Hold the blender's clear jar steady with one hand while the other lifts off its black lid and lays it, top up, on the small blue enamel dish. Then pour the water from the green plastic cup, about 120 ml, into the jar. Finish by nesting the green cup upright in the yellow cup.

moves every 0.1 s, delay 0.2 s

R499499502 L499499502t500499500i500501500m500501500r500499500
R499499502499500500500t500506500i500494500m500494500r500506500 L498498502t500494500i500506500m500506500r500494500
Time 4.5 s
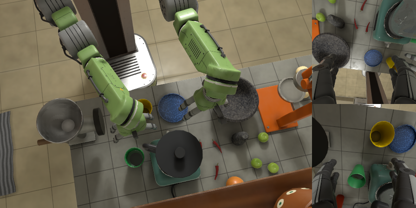C574 R481735294500600500594500533126t518426647i518574647m482574647r482426647e439688358 L541716311500600500406500466126t518574647i518426647m482426647r482574647e516673382

R499498502498500499500t500512500i500489500m500489500r500511500 L498496502499500500500t500488500i500512500m500512500r500488500
R499497501496499498500t500511500i500489500m500489500r500511500 L496492502498501499500t500489500i500512500m500512500r500488500
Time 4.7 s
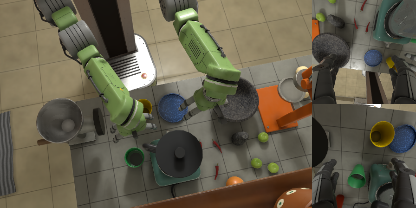C574 R482735294500600500594500533126t518426647i518573647m482573647r482427647e439688358 L541716311500600500406500466126t518573647i518427647m482427647r482573647e516672382

R499495501495498497500t500509499i500490499m500490499r500510499 L495487502496501499500t500491500i500511500m500511500r500489500
R499493501492498496500t500506500i500489500m500489500r500511500 L492483501495501499500t500494500i500511500m500511500r500489500
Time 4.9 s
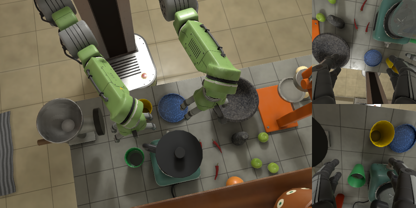C574 R482735294501600498594500533114t518435647i518565647m482565647r482435647e439689358 L541715311500600499406500466114t518565647i518435647m482435647r482565647e516672382

R499492501490498495500t500505500i500489500m500489500r500511500 L491479500494502499500t500495500i500511500m500511500r500489500
R499492501489498494500t500505500i500488500m500488500r500512500 L489477498493502498500t500495500i500511500m500511500r500489500
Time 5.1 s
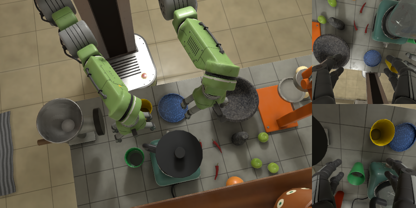C574 R482734294503600494594499535103t518440647i518559647m482559647r482441647e438691360 L540712310501600496405499467102t518560647i518441647m482441647r482559647e515672383

R499492500488497494500t500507500i500489500m500489500r500511500 L489475496493502498500t500493500i500511500m500511500r500489500
R499492500488497494500t500508500i500489500m500489500r500511500 L489477494493502498500t500492500i500511500m500511500r500489500
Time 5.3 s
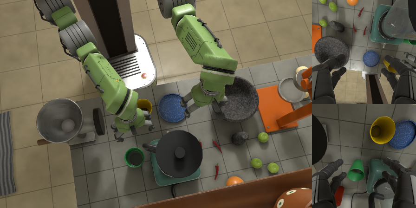C574 R482733294506599488593499536095t518443647i518554647m482554647r482446647e437695362 L539709310501600493405499468094t518557647i518447647m482447647r482553647e514672384

R500491500488497494500t500508500i500488500m500488500r500512500 L489478491492503498500t500491500i500512500m500512500r500488500
R500491500488497494500t500508500i500488500m500488500r500512500 L488480489492503498500t500491500i500512500m500512500r500488500
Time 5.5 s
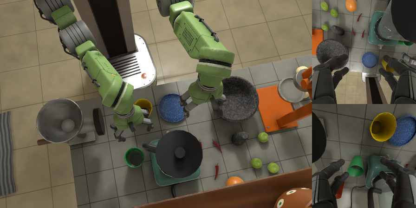C574 R482730293512597478592498539082t518448647i518546647m482546647r482454647e435699365 L536703308503599487405499470082t518552647i518455647m482455647r482545647e513671385

R500491500487497494500t500509500i500488500m500488500r500512500 L488480487492502498500t500491500i500511500m500511500r500489500
R500492500487497494500t500509500i500494500m500494500r500506500 L489482486491502498500t500492500i500505500m500505500r500495500
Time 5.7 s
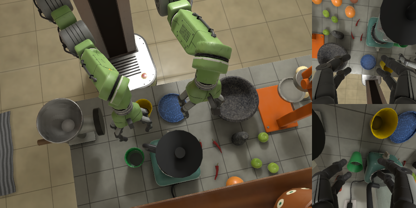C574 R482729293516594471591497541070t518453647i518539647m482539647r482461647e433703368 L534699306504598481404499472069t518547647i518462647m482462647r482538647e512671385

R500492500488497494500t500511500i500495500m500495500r500505500 L488484484491502498500t500490500i500504500m500504500r500496500
R500491500488497494500t500512500i500496500m500496500r500504500 L489486483492503498500t500497499i500506499m500506499r500494499
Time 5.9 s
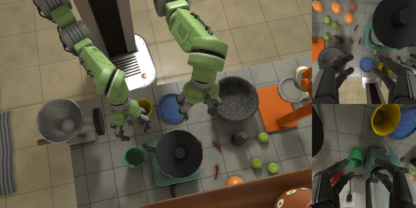C574 R483727292521590463590497543058t518458647i518532647m482532647r482468647e432708370 L532695303505597476404499474057t518541647i518468647m482468647r482532647e510671384

R499491499488497493500t500503500i500494499m500494499r500506499 L489486482492503498500t500489498i500519495m500519495r500481495
R499492499488497493500t500511497i500480494m500480494r500520494 L489487481492502498500t500496500i500500499m500500499r500500499
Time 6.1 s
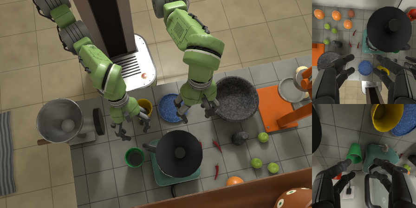C574 R483725292526586456589497545049t518465647i518530647m482530647r482470647e430712373 L530692299506595470403498475050t518535647i518469647m482469647r482531647e509671383

R499493500488497494500t500504500i500499500m500499500r500501500 L489488481492502498500t500493499i500505499m500505499r500495499
R500492500487498494500t500510498i500491498m500491498r500509498 L489489480492502498500t500500501i500490502m500490502r500510502
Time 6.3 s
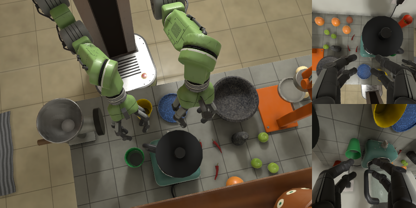C574 R483723291531580449588496547042t518469647i518526646m482526646r482474646e428715375 L528689295507594465403499477036t518531646i518479645m482479645r482521645e508671381

R500492500487498494500t500499501i500509502m500509502r500491502 L489490480492502498500
R500492500488497494500 L489491479492502498500
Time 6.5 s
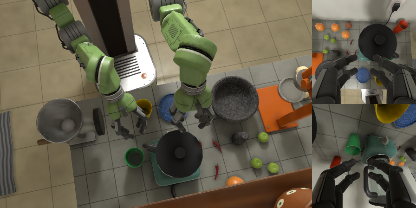C574 R483722291534576445587496549028t518474645i518518644m482518644r482482644e426719378 L526687291507592462402499478037t518529646i518477645m482477645r482523645e507671380

R500492500488497494500i500508502m500508502r500492502 L490491479492503498500
R500492499488497493500 L490492479492503498500
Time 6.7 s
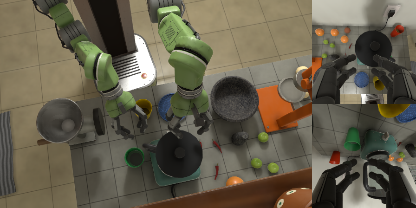C574 R484720290539568437586497551029t518476646i518521645m482521645r482479645e425723380 L524685285508589456402499480042t518529647i518472646m482472646r482528646e506671378

R500492499488497493500 L490492480492502499500
R500493500489497494500 L491494482493501499500
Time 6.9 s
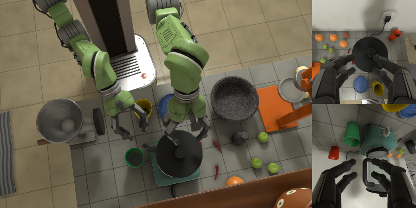C574 R484718290543560433585498553036t518474646i518526646m482526646r482474646e423726383 L522683281509587451402500482043t518530647i518471646m482471646r482529646e505670376

R500494500490498496500 L492495485494501499500
R500496501493499497500 L495495490495502499500
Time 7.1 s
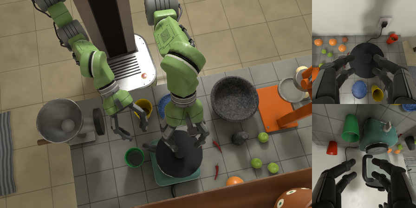C574 R484716289547553430583498555037t518473646i518527647m482527647r482473647e421729385 L520682276508584447401499483043t518530647i518470646m482470646r482530646e504670375

R500496501495499498500 L497497494497501499500
L499498498
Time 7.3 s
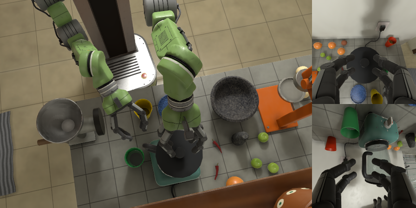C574 R484715289550547427583500556037t518473646i518527647m482527647r482473647e419731387 L519681273509582444401500484043t518530647i518470646m482470646r482530646e503669374

hold
hold
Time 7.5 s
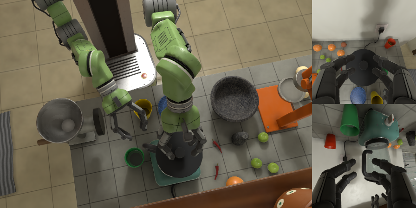C574 R484714289551544426582500557037t518473646i518527647m482527647r482473647e418732388 L518681271509581442401500485043t518530647i518470646m482470646r482530646e503669374

R500500501500500499500
hold
L499499503
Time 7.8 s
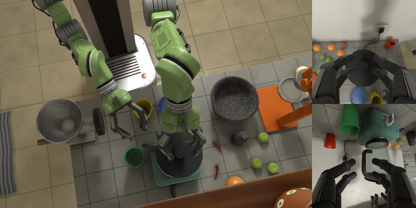C574 R484714289551544426582500557037t518473646i518527647m482527647r482473647e418732388 L518681271509581442401500485043t518530647i518470646m482470646r482530646e502669373

L499498504
hold
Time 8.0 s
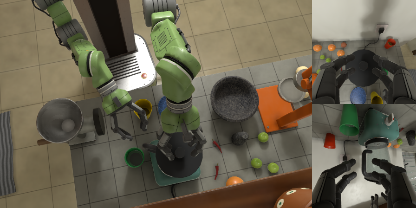C574 R484715289551544426582500557037t518473646i518527647m482527647r482473647e418732388 L518681271509581442401500485043t518530647i518470646m482470646r482530646e503669373

hold
hold
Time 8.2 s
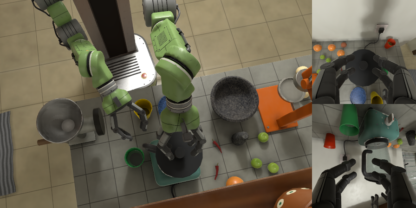C574 R484715289551544426582500557037t518473646i518527647m482527647r482473647e418732388 L518680271509581442401500485043t518530647i518470646m482470646r482530646e502669374

R500500499 L500502501
R502501497 L500505500
R504503494 L500509498
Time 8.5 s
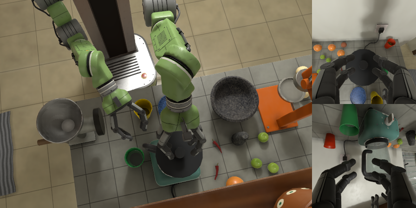C574 R484715289551544426582500557037t518473646i518527647m482527647r482473647e418732388 L518680272509581442401500485043t518530647i518470646m482470646r482530646e502669374

R506505492 L501512497
R508507489 L501516496
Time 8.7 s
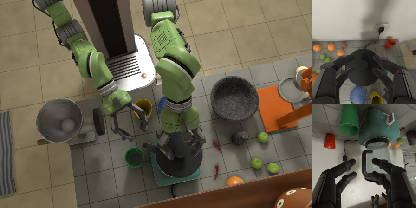C574 R485715288551544426582500557037t518473646i518527647m482527647r482473647e418732388 L518681271509581442401500485043t518530647i518470646m482470646r482530646e502670374

R508508487t500502500i500497500m500497500r500503500 L501518496
R508508488t500508500i500491500m500491500r500509500 L501518496
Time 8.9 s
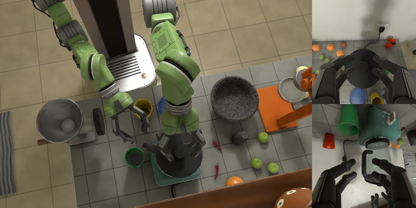C574 R486716287551544426582500557037t518473646i518527647m482527647r482473647e419732387 L518684270509581442401500485043t518530647i518470646m482470646r482530646e503671373

R507507490t500511500i500488500m500488500r500512500 L501515496t500497500i500502500m500502500r500498500
R505504493t500511500i500489500m500489500r500511500 L500510498499500500500t500495500i500508500m500508500r500492500
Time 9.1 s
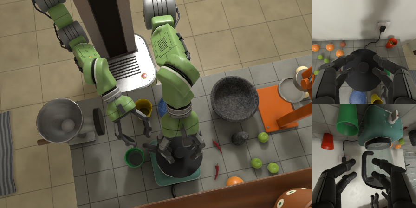C574 R488718284551544426582500557037t518474646i518526647m482526647r482474647e420731385 L519688269509581442401500485043t518530647i518470646m482470646r482530646e503673373

R503502496t500503499i500494498m500494498r500506498 L500506500t500495500i500506500m500506500r500494500
Rt500501501i500498500m500498500r500502500 Lt500495500
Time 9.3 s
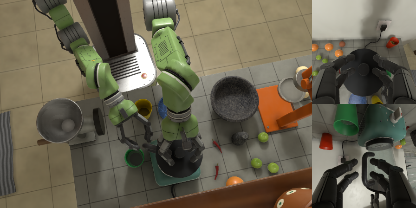C574 R489720281551544426582500557024t518480646i518520647m482520647r482480647e421731384 L519691268509581442401500485043t518529647i518471646m482471646r482529646e503674373

Rt500501500i500497499m500497499r500503499 L500500502t500495500i500504500m500504500r500496500
Rt500506498i500492497m500491497r500509497 Lt500497499i500504499m500504499r500496499
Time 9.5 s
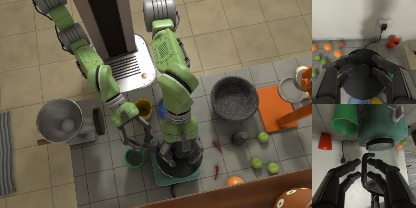C574 R490720280551544426582500557013t518485646i518514647m482515647r482485647e421731383 L519693267509581442401500485034t518525647i518476646m482476646r482524646e503676373

Rt500510496i500486494m500485494r500516494 Lt500494497i500510497m500511497r500490497
Rt500510496i500486494m500483493r500517493 Lt500491496i500515495m500516495r500484495
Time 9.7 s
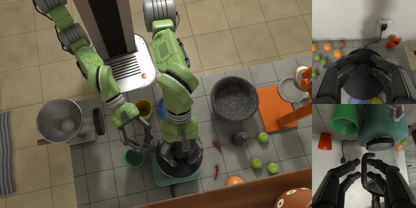C574 R490720280551544426582500557013t518485647i518514646m482515647r482485647e421731383 L519693267509581442401500485030t518522647i518477646m482477646r482523646e503676373

Lt500491497m500516495r500484495
Rt500495503i500509505m500500501r500500501 Lt500495499
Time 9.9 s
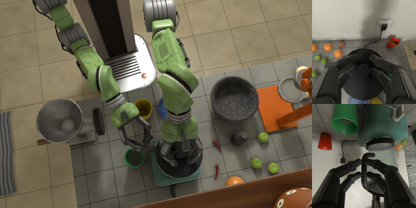C574 R490720280551544426582500557005t518488645i518509645m482514646r482486646e421731383 L519693267509581442401500485026t518521646i518479646m482478646r482522646e503676373

Ri500509505
Ri500508503 Lt500508504i500488505m500501501r500499501
